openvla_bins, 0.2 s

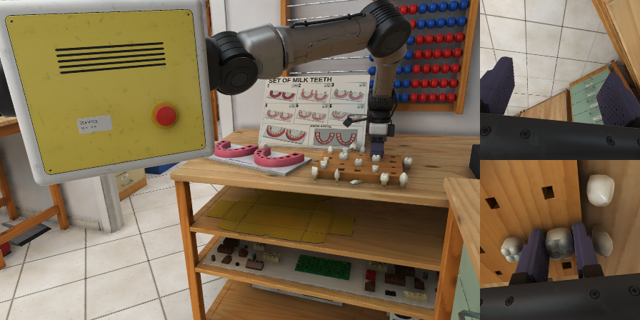R 456 -27 1147, 6 95 32, 37 -32 87, 29. L -399 -261 1016, 7 94 32, 93 -17 32, 94. Base. Camera 1196, -6 -94 -32

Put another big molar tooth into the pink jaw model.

128 129 128 128 128 128 48 128 128 128 128 128 128 255 128 128 128
